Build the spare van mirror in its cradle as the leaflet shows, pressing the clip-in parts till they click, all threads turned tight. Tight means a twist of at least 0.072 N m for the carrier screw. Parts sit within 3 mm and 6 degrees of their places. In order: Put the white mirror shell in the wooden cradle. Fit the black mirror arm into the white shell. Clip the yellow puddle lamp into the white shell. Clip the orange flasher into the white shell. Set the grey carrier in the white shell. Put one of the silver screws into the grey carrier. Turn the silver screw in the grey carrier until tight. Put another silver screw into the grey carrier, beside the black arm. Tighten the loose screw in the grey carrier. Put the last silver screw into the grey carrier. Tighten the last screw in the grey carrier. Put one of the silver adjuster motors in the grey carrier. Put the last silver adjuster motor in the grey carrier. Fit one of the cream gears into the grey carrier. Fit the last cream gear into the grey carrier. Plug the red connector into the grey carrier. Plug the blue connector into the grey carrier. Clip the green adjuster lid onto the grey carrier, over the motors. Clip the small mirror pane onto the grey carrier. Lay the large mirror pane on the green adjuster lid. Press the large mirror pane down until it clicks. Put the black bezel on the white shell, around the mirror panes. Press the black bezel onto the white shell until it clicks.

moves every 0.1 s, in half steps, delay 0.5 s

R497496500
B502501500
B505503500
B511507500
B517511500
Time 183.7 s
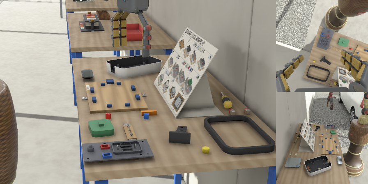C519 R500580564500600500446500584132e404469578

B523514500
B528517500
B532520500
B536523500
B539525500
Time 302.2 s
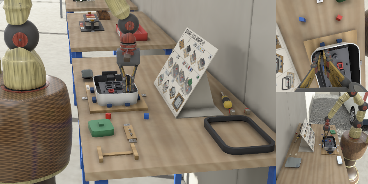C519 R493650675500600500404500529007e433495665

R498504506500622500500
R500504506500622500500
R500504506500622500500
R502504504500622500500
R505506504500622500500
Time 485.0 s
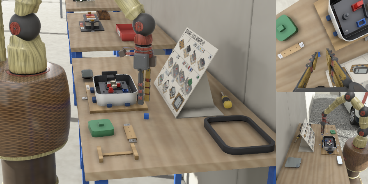C519 R509646643499600501517499598030e441506679

R497500500500500500500
hold
hold
R499510502500502500500
R499524502500506500500
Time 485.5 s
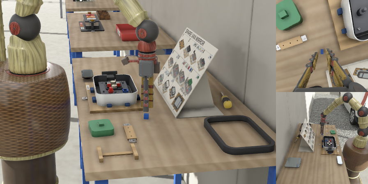C519 R511650641500600500510500599030e443509677

R497532500499506502500
R497528500497506500500
R496518502
hold
hold
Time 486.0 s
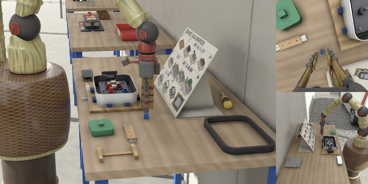C519 R511654641500600500513500599030e445511676

R497496500501500498470
hold
hold
hold
hold
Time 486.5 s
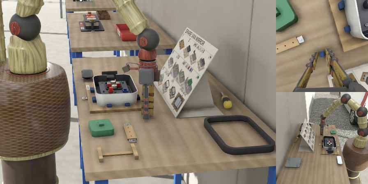C519 R511657641499600499515501599030e447513675

hold
hold
hold
hold
hold
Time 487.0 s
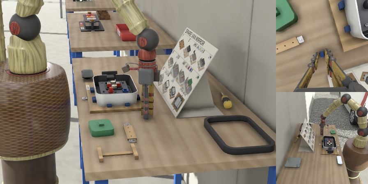C519 R511657641500600500515500599013e446513675

hold
hold
R497484500
R496466502
R495440506500504500500
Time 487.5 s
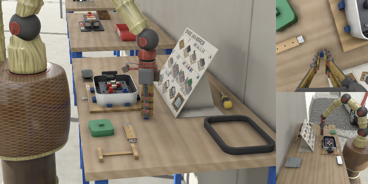C519 R511657641500600500515500599011e446513675

R490422518500512500500
R480420541500530500500
R467434566502546501500
R458460583502558501500
R456478588502564501500
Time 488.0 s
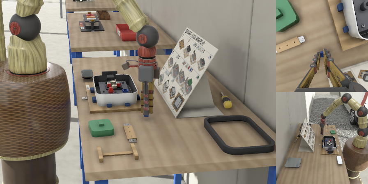C519 R511652641500600500516500599011e444510677

R455490593502568501500
R456488591502568501500
R453488591503568500500
R454486590503566500500
R458490588503564500500
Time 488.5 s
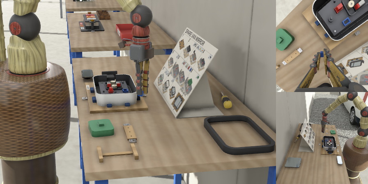C519 R503638657500600499553500585011e432499688

R461496582502560501500
R471514562502546501500
R480528538503530500500
R490530518503514500500
R496522505
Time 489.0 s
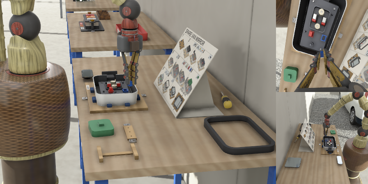C519 R493636680500600500591500541011e421493699

R497514500
R497508500
R497502500
hold
R497498500
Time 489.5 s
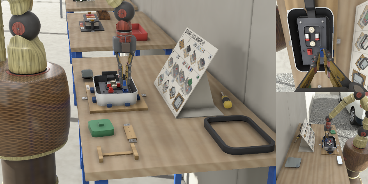C519 R489642690500600501598500518011e421494701

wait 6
R499500502500502500500
R503504503500504500500
R503508503
R502510501
R497508500
R497504500
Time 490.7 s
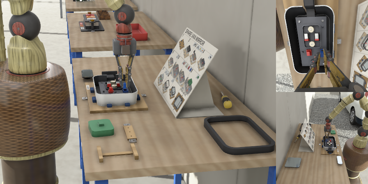C519 R489643690500600501598500517011e422494701

hold
hold
R497506500
R497510500
R497514500
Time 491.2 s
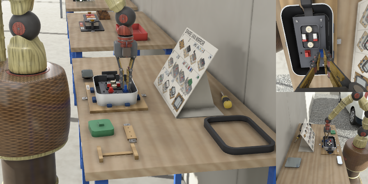C519 R490646690500600501599500516011e424496701

R497518500
hold
hold
R497504500
R497500500
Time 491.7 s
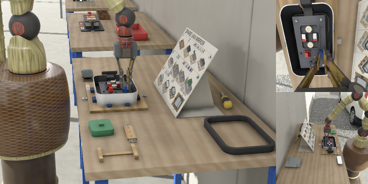C519 R490647690500600501599500516011e425496701

R497498500
hold
hold
R497498500500500500510
R497498500500500500508
hold
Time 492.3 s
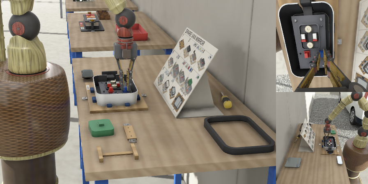C519 R490647690500600500599500516011e426496701

hold
hold
hold
hold
hold
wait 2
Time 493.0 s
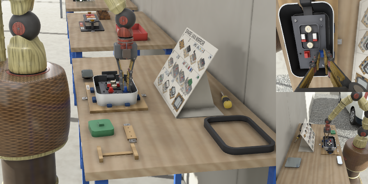C519 R490648690499600500599501516019e426496701

R497486500
R497476500
R497468500
R496472502
R497480500
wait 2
R497498500500500500481
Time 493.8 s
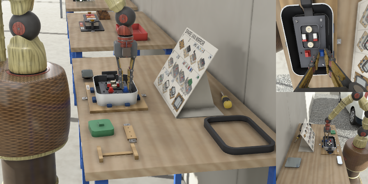C519 R489644690500600501599500516019e423495701

hold
hold
hold
hold
hold
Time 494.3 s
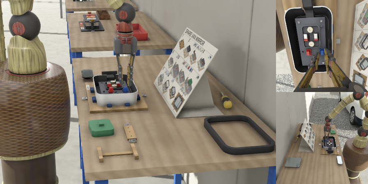C519 R489642690499600501599500516019e422494701

hold
hold
hold
R499502502
R499508502498500499500
R499512502
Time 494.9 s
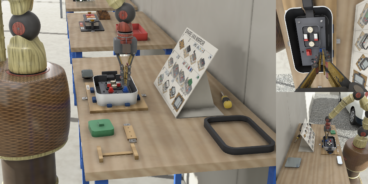C519 R489642690499600501599500516000e422494701

R497510500
R497506500
R497502500
hold
hold
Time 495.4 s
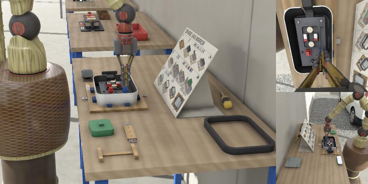C519 R490643690500600500599500516000e423495701

R497506500
R497514500
R497520500
R497526500
R497528500
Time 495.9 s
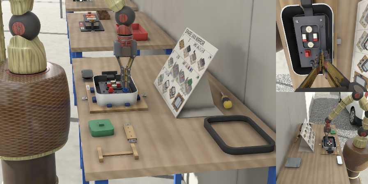C519 R490645690500600500599500516000e424495701

R497526500
R497520500
R497514500
R497508500
R497502500
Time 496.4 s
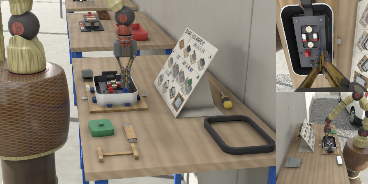C519 R490645690501600500599499516000e425496701

R497500500
hold
hold
R496488499
R495476493500498500540
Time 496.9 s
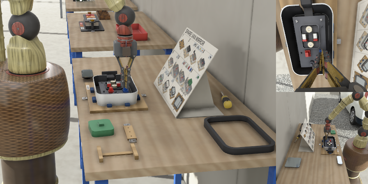C519 R490645690500600500599500516000e424495701

R492468472500498500540
R485470447500498500540
R477484419500498500540
R473496403500496500540
R472506394500494500540
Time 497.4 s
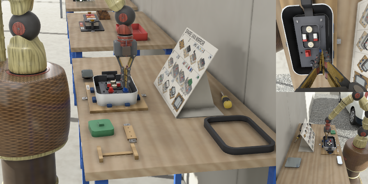C519 R490642689500600500599500517000e422494701

R473506393499494502540
R473506393497496500540
R472506394497496500540
R472506394497496500540
R472506394497494500540
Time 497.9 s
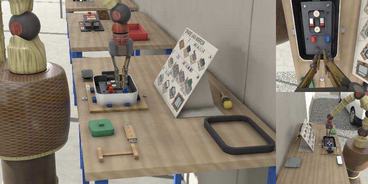C519 R485641670500600501598499520019e419494694

R473506393497494500540
R473506393497496500534
R474506396497496500500
R473506403497496500500
R477508422497496500500
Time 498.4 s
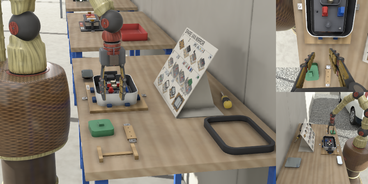C519 R478643642500600501597500524064e420496682

R483508440
R490512465
R494514482
R497512495
R497508497
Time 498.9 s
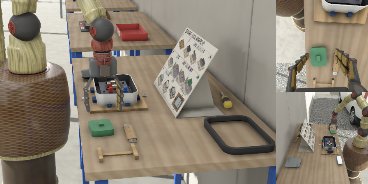C519 R472645617500600501596499527098e421501670

hold
hold
hold
hold
R499504502
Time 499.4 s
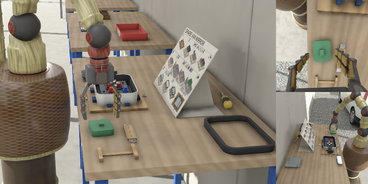C519 R471649612500600500596500527098e422503666

R497514503
R497528503
R497536500500498500500
R497532500
R497522500500500500500
R496508502
hold
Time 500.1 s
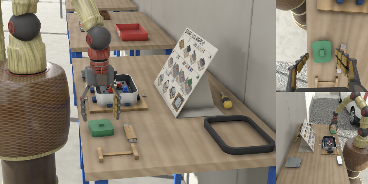C519 R471651613500600500596500527098e424505664

hold
R497498500500500500470
hold
hold
R499496502
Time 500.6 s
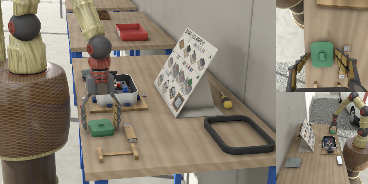C519 R471658612500600500596500528098e426508662

hold
hold
hold
hold
hold
